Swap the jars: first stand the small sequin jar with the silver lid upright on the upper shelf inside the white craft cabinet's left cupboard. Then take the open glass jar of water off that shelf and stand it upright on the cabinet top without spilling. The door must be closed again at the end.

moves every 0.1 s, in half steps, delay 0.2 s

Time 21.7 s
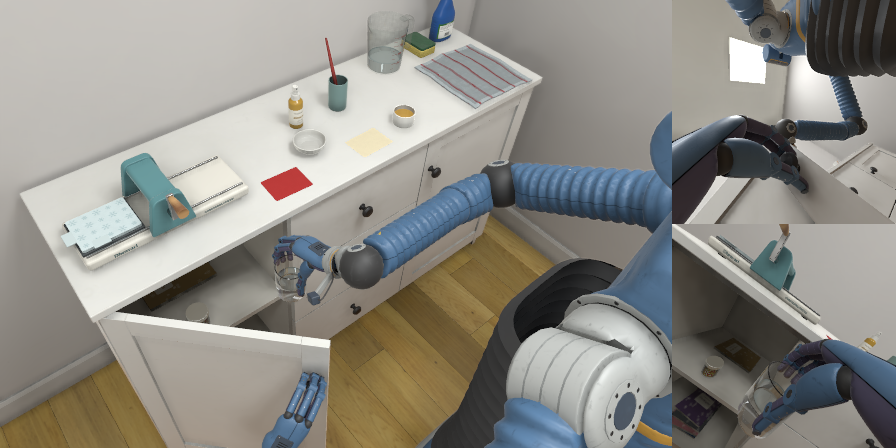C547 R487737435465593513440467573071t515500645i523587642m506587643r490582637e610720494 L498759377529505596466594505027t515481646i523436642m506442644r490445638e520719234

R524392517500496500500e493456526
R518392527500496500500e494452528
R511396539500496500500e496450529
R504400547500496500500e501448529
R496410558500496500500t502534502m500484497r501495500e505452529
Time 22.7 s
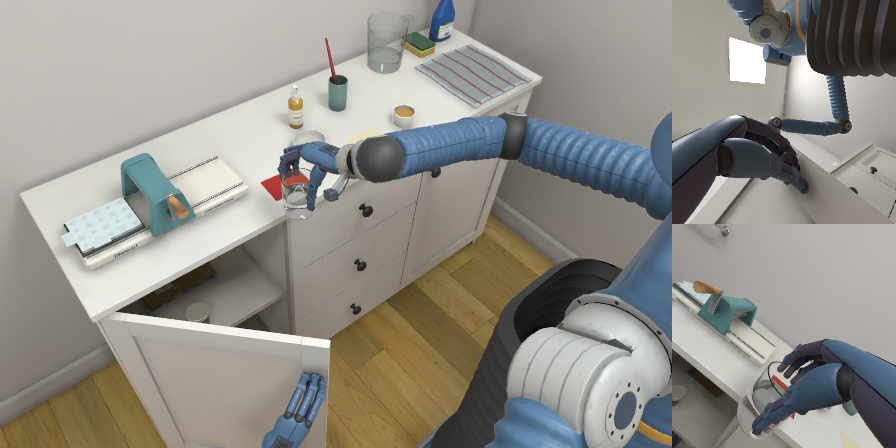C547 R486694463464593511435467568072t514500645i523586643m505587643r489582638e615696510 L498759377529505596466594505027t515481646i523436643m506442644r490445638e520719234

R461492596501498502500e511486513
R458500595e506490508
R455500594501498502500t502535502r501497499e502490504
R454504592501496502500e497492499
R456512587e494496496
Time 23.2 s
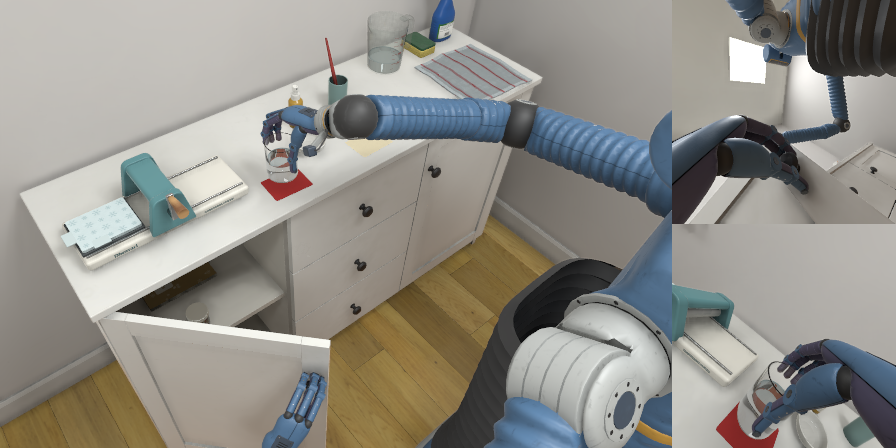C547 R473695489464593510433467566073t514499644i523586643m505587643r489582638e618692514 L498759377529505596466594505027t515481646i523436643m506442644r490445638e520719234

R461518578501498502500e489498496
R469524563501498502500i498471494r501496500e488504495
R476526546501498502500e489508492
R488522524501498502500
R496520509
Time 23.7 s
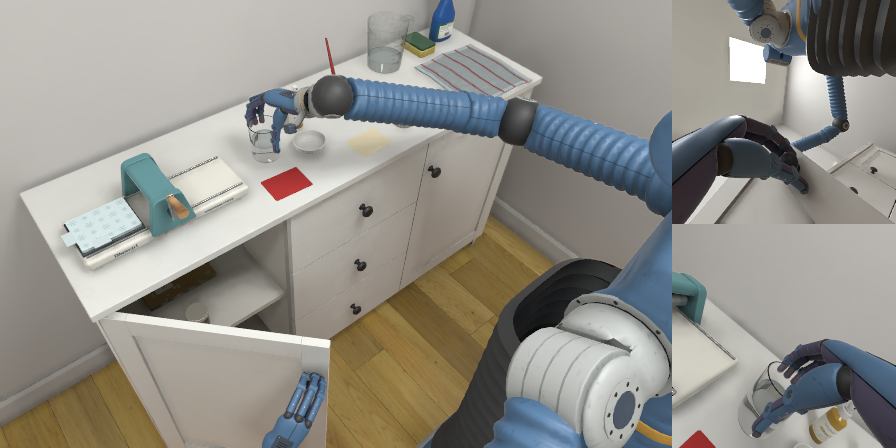C547 R464701506464593509432467565073t514498644i523586643m505587643r490582638e617691513 L498759377529505596466594505027t515481646i523436643m506442644r490445638e520719234

R501516502
R504510498r500497500
R504502498
hold
hold
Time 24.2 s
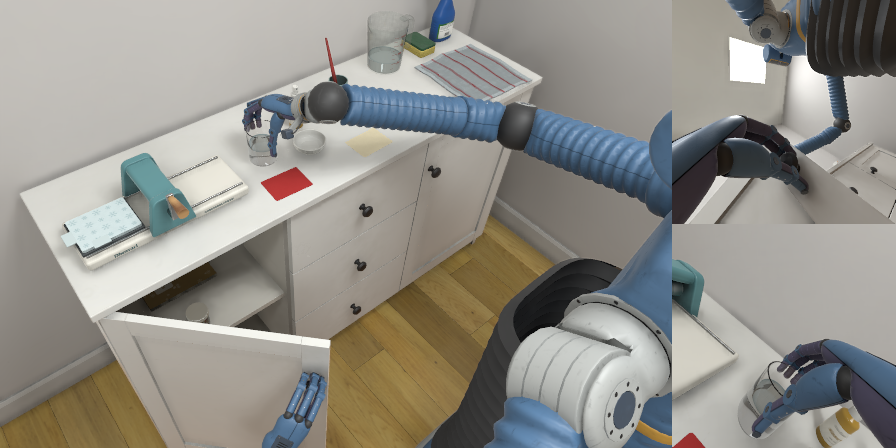C547 R463705507463592510432466565073t514499644i523586643m506587643r489582638e618694513 L498759377529505596466594505027t515481646i523436643m506442644r490445638e520719234

R504500500t501518503i498485499m500492499r500499500 L505492511498496501500
R504498500t500499500i500500501m500499500r501500500 L509492522498494501500
Rt500499502i500501500m500501500r500501500 L511492544498488501500
R504496498t500499501 L514492564498482501500
Rt500500498i500501500m500501500r500501500 L513492583500476500500
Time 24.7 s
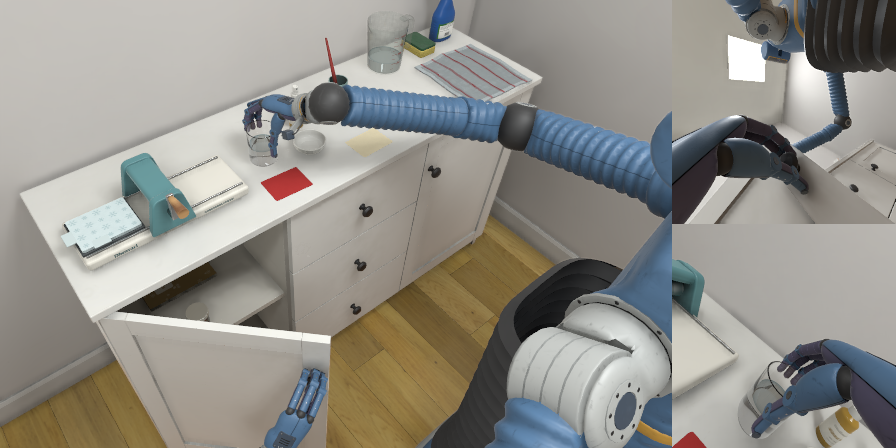C547 R464705507463592510432466565075t515498646i523588643m506588643r490583638e618694513 L499759384523506597466594502027t515481646i523436643m507442644r490445638e521723235

R504492498t500498497i500502500m500502500r500502500 L511492593500474500500
R504492498t500495498i500505500m500505500r500506500 L507492599498472501500
R504490498t500487498i500512499m500512499r500511499 L501492600498472501500
R504484498t500480496i500514499m500514499r500516499 L497492600498472501500
R502478499t501484496i500511499m500511499r500517499 L492492600498472501500
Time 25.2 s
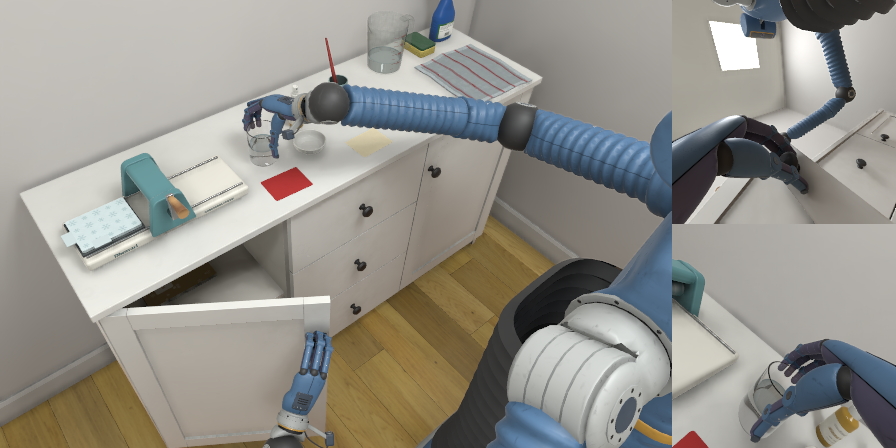C547 R464705507463593509432466565088t514491643i523594643m506595643r490589638e618694513 L499759406502505600467594496027t515481646i524436643m507442644r490445638e531742246

R502468499t501493499r500511500 L487492598498472501500
R503456501m500501500e490476503 L482492598498472501500
R508436498t500502501e489464505 L477492597498472501500
R515420495e493460508 L472492597498472501500
R535414485 L467492595498472501500
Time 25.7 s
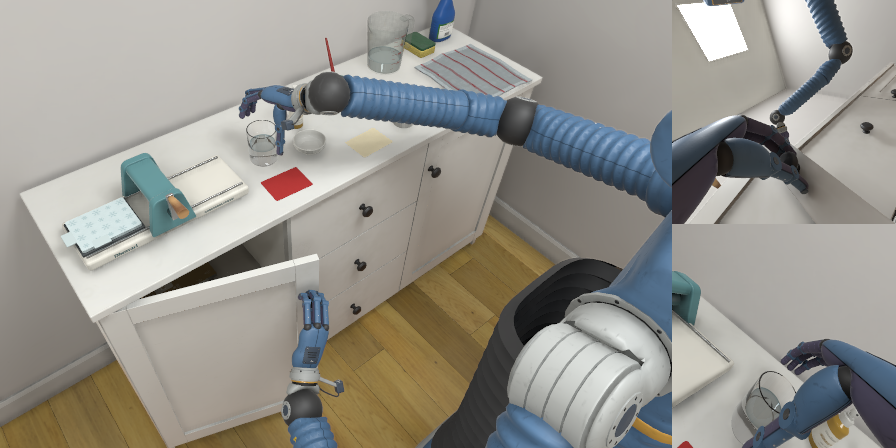C547 R464694506463593509432466565112t515477640i523605642m506605642r489606638e617689514 L492759435474505597469594486027t515481646i524436643m507442644r490445638e541761267

R551418477 L464492589497474499500
R557428476 L467492577499476498500
R554438478 L471492564500480500500
R540458482e513482512 L479492547498486501500
R525472487 L485492532497490499500
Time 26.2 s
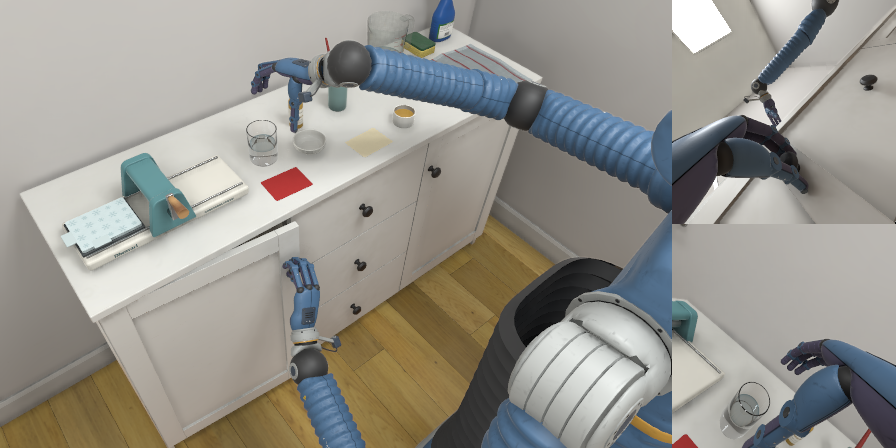C547 R476676502463592510432466565112t515478641i523605642m506605642r489606638e621681518 L482759453456505590472594481027t515481646i524436643m507441644r490445638e551775292

R513484494 L489492523497492499500
L494492519500494500500
L498492510
Lt502461495i496524489m499517491
hold
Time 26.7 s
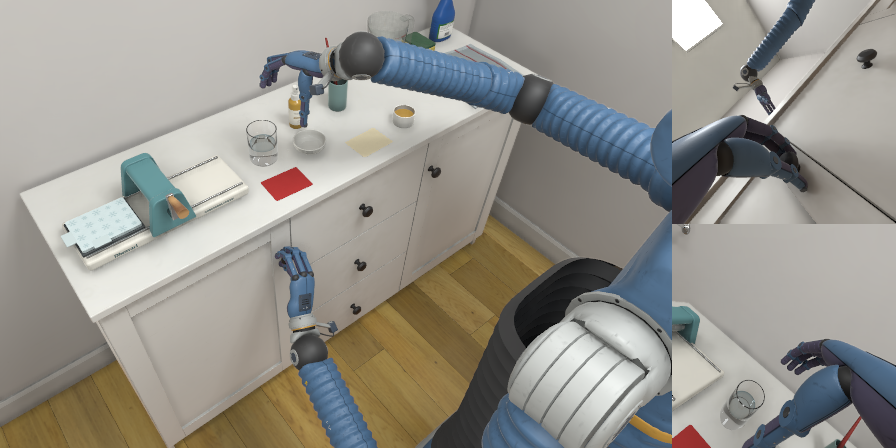C547 R479673500463593509432466565112t515478641i523605642m506605642r489606638e622679519 L479759458451506587474594479026t515479646i524435643m507441645r490445638e553777299

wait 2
L501492506t502472497i498519492m500513493
L502492504t501491500i499507498m500505498
R504496500 L502492504500500500500t500501500i500499500m500499500
L502492504r500499500
L503494501t500499500i500499500m500499500r500498500
R502496499 Li500499500m500499500r500498500
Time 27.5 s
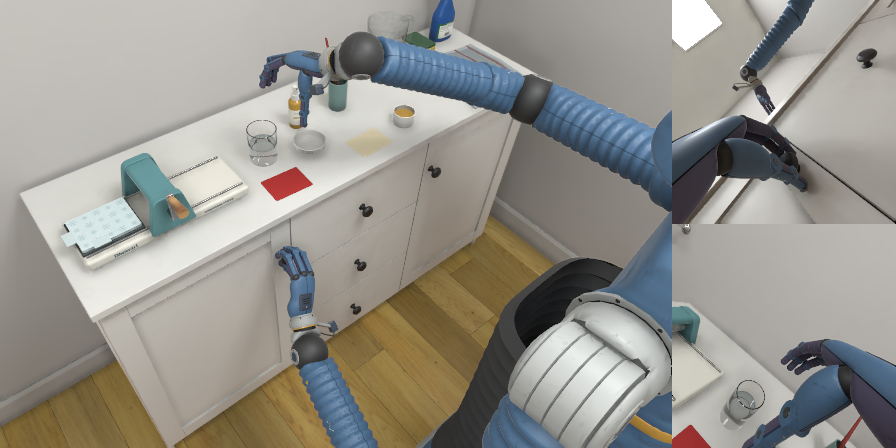C547 R479673500463593509432466565112t515478641i523605642m506605642r489606638e622679520 L479759458451506587474594478029t514481647i523434643m506440645r490445638e553777299

L503494501t500499500i499497499m500497499r500496500
L504494498t500505499i499494499m500493498r500492500
L505494493t501512498i500492499m500487497r500488500
L510496484t501517496i500491500m500484497r500483500
L518496473t501516496i501493500m500485498r500486500
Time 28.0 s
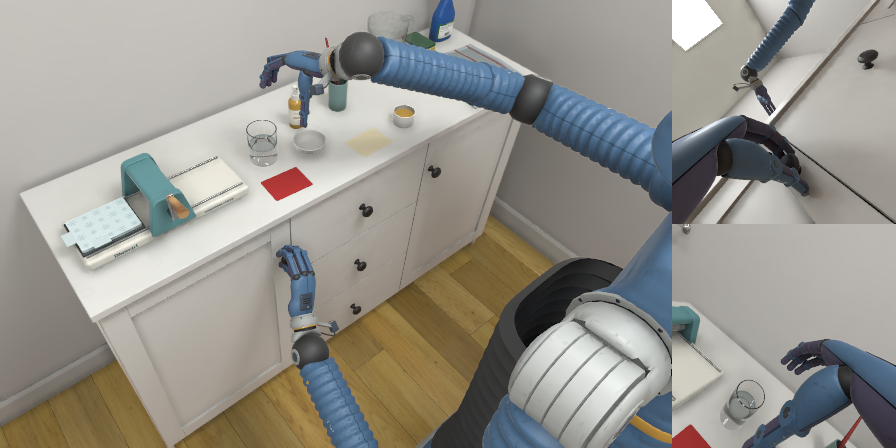C547 R479673500463593509432466565112t515478641i523605642m506605642r489606638e622679519 L479758458451506587474594479040t514486646i522429642m506434644r490437638e554777298

L524494463t500507498i500496500m500494500r500490500
L530492449t499500500
L535492440t500497501
L530494449
L520494468t500497500m500501500
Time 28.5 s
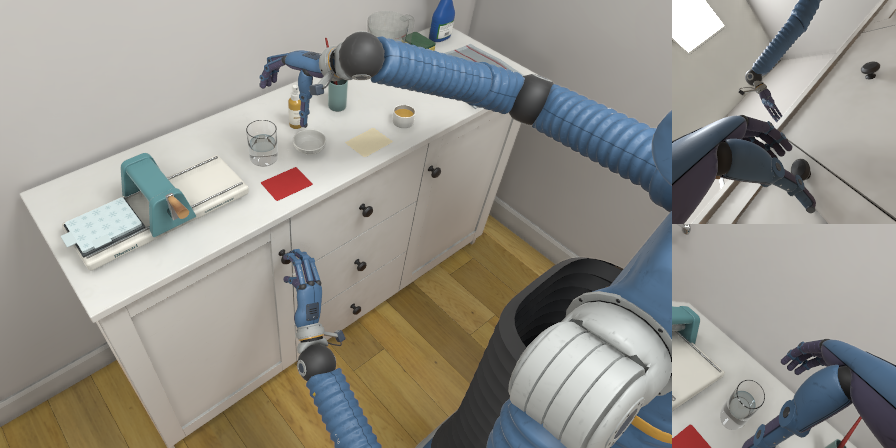C547 R479673500463593509432466565112t515478641i523605642m506605642r489606638e622679519 L485758448451506587474594478066t515500643i523420642m506419642r490420638e560775287

L511494486
Lt500499500
hold
hold
hold
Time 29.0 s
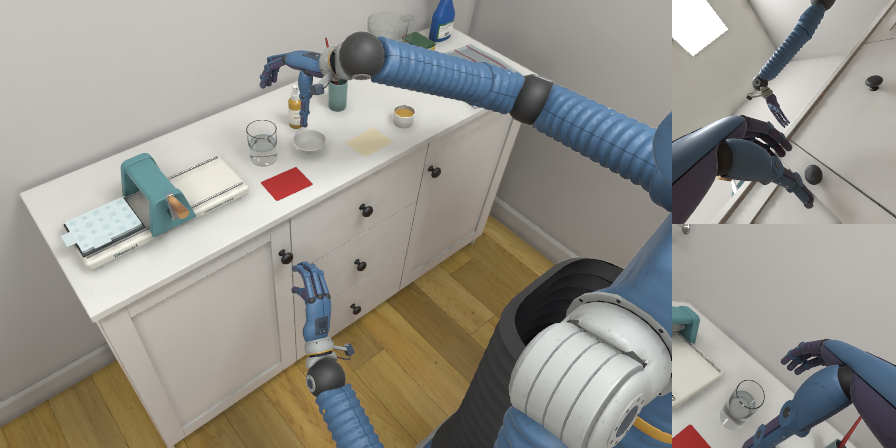C547 R479673500463593509432466565112t515478641i523605642m506605642r489606638e622679519 L488757442451506587474594478062t515497643i523420642m506420642r490420638e563774283

hold
hold
hold
hold
hold
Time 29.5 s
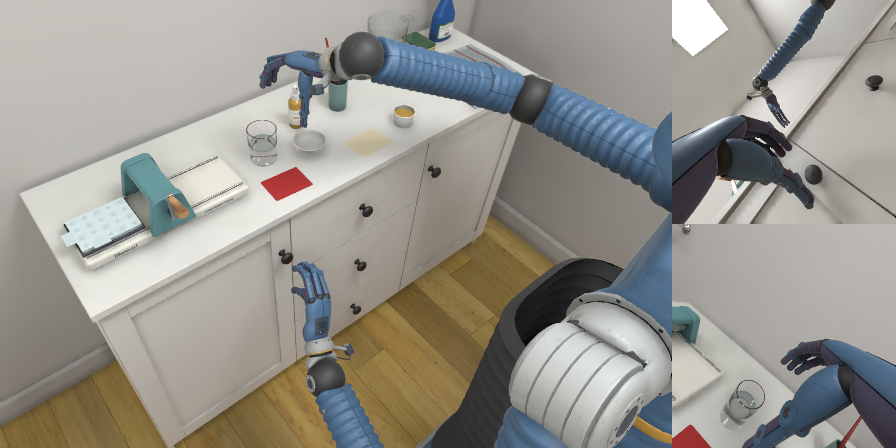C547 R479673500463593509432466565112t515478641i523605642m506605642r489606638e622679519 L488757442451506587474594478062t515497643i523420642m506420642r490420638e563774283

hold
hold
hold
hold
hold
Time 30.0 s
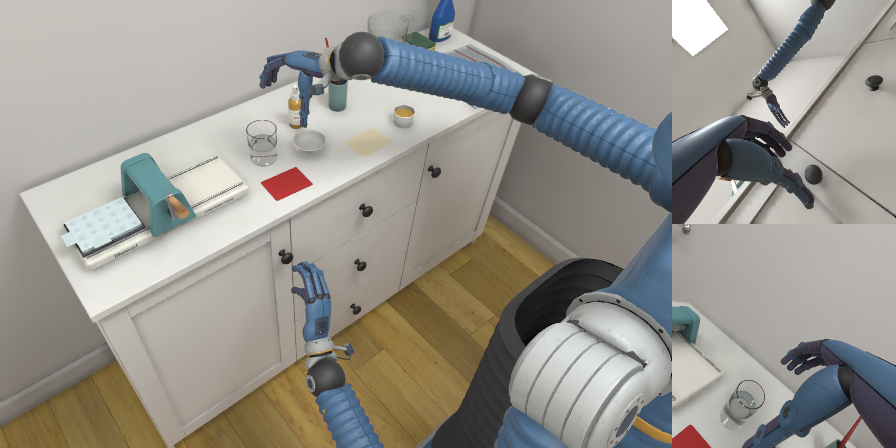C547 R479673500463593509432466565112t515478641i523605642m506605642r489606638e622679519 L488757442451506587474594478062t515497643i523420642m506420642r490420638e563774283

done
